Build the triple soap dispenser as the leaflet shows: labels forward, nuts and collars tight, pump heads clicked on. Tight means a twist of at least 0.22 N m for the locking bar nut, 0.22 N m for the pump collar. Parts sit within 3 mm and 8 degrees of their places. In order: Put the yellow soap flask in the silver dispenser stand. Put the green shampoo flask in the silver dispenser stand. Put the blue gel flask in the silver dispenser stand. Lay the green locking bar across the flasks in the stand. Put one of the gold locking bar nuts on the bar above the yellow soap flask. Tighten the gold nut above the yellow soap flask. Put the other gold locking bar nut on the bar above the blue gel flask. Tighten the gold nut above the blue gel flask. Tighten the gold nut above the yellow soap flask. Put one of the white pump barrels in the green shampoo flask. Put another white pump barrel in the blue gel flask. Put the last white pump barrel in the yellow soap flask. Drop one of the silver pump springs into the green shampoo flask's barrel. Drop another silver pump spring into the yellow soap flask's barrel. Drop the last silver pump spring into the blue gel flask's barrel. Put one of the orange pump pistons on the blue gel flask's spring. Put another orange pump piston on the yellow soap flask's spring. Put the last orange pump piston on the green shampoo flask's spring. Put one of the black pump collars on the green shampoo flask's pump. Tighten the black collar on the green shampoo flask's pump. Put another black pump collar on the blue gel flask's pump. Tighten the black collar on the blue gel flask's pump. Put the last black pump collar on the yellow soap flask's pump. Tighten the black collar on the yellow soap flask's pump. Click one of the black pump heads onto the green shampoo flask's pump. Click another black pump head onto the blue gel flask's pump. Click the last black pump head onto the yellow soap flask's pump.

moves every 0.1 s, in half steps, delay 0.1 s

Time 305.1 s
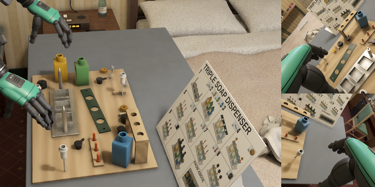C535 R434663453500600500599500485096t515488623i521606624m504606625r487607622l472604602e381635379 L432656545500600499401500515096t515512623i521394624m504394625r487393622l472396602e353657590

hold
B501504505
B503515518
B505529535
B507541550
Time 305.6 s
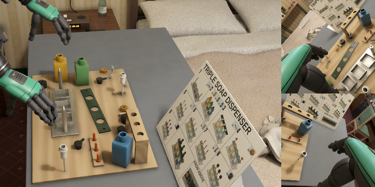C535 R436663459500600501599500488096t515488623i521606624m504606625r487607622l472604602e384635383 L430655551500600500401500512096t515512623i521394624m504394625r487393622l472396602e351657594

B508550561
B509556567
R497498501 L497498501 B509556567
B508552563
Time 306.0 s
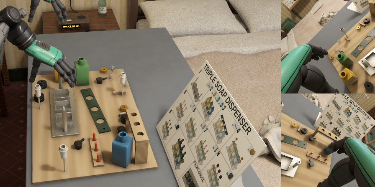C535 R441663506500600500600500507096t515488623i521606624m504606625r487607622l472604602e403635416 L419656595500600499400500494096t515512623i521394624m504394625r487393622l472396602e335657619

B507544554
B506532540
B503518523
hold
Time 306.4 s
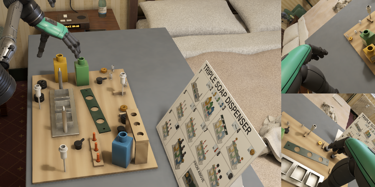C535 R439663541500600499598500521096t515488623i521606624m504606625r487607622l472604602e415635450 L405657626501600498402500480096t515512623i521394624m504394625r487393622l472396602e316657639

hold
hold
hold
hold
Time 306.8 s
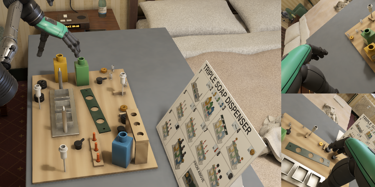C535 R439663540500600500598500521096t515488623i521606624m504606625r487607622l472604602e415635453 L404656625500600499402500479096t515512623i521394624m504394625r487393622l472396602e314657640

hold
hold
hold
L501500498500502500500
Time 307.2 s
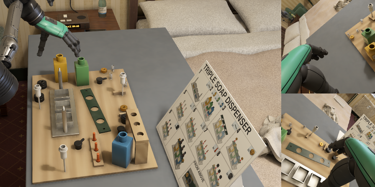C535 R439663541500600500598500521096t515488623i521606624m504606625r487607622l472604602e415635453 L404656625500600499402500479096t515512623i521394624m504394625r487393622l472396602e314657640

L501504498499508502500
L503512495498518504500
L505518487495530504500e510514503
L510524480495542506500
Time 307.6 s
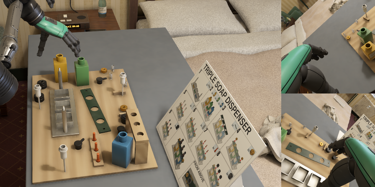C535 R439663541500600500598500521096t515488623i521606624m504606625r487607622l472604602e415635453 L404658624499600498401498488096t515512623i521394624m504394625r487393622l472396602e314658640

L513526475494552504500e518516505
L516526470491562500500e537540508
L524526463489570495500e538530506
L526524462490572488500e526512502
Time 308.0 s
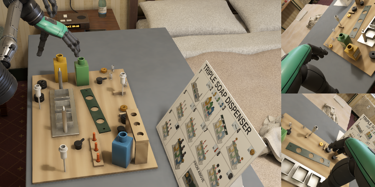C535 R439663541500600500598500521096t515488623i521606624m504606625r487607622l472604602e415635452 L407663618496600495404497529096t515512623i521394624m504394625r487393622l472396602e318661641

L528518458489570483500e526510502
L529510457489566478500e529502501
L530508459489562474500e527504500
L530504464490554472500e525502499
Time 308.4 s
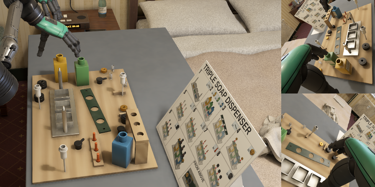C535 R439663541500600500598500521096t515488623i521606624m504606625r487607622l472604602e415635453 L414667609504599488432512572096t515512623i521394624m504394625r487393622l472396602e324663641

L527502469490544475500e523500498
L522498475491534478500e516496499
L516496481494524481500e512496499
L511498488497516487500e512498499
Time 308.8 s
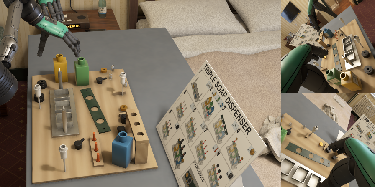C535 R439663541500600500598500521096t515488623i521606624m504606625r487607622l472604602e415635453 L419667602517596478460527588096t515512623i521394624m504394625r487393622l472396602e329663641

L505498494
hold
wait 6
R498502499
R496506500502502505500
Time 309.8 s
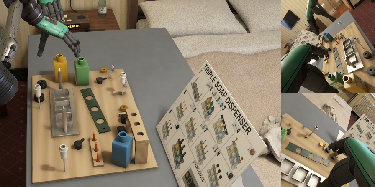C535 R439663541500600500598500521096t515488623i521606624m504606625r487607622l472604602e415635453 L421667601519595477465529589096t515512623i521394624m504394625r487393622l472396602e331663641

R493510501503506511500
R487514503506508514500e502506496
R483520502510510521500e500502496
R479526502510514528500e502506496
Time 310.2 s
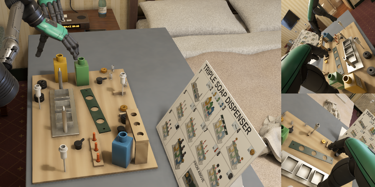C535 R437665541494600502598506518096t515488623i521606624m504606625r487607622l472604602e416636453 L421667601519595477465529589096t515512623i521394624m504394625r487393622l472396602e331663641

R474528502510516532500e504512497
R469530504511520535500e505514498
R464532504513524540500e505516491
R460530504512528547500e504516488
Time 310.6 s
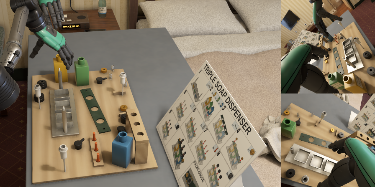C535 R431671542472595512596527507096t515488623i521606624m504606625r487607622l472604602e416638451 L421667601519595477465529589096t515512623i521394624m504394625r487393622l472396602e331663641

R455526504509532552500e505518491
R451524504506536557500e505520491
R449520503506540562500e505524487
R448510505504544567500e504522488
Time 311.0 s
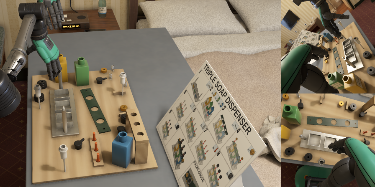C535 R420677544445578529579560489096t515488623i521606624m504606625r487607622l472604602e417642450 L421667601519595477465529589096t515512623i521394624m504394625r487393622l472396602e331663641

R448504505497548571500e504524488
R452496507493550575500e505526491
R453488508487550581500e504530488 L499500502
R460478508485550587500e503532486
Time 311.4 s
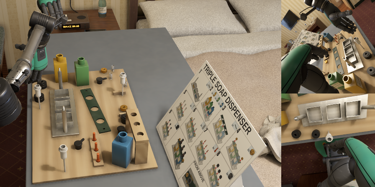C535 R408676546427545552532589468096t515488623i521606624m504606625r487607622l472604602e418647447 L421667601519595477465529589096t515512623i521394624m504394625r487393622l472396602e331663641

R467466508481548589500e501528485
R477454510479546593500e501532485
R493438514480544595500e501534485
R511424522486542596500e498530481
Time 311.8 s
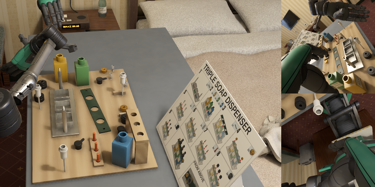C535 R401668549434507575460581457096t515488623i521606624m504606625r487607622l472604602e418653444 L421667601519595477465529589096t515512623i521394624m504394625r487393622l472396602e330663641

R534408526495542597500e496526478
R561390529508548594500e495524475
R593380530520556587500e492524471
R621382522527566575500e492520471
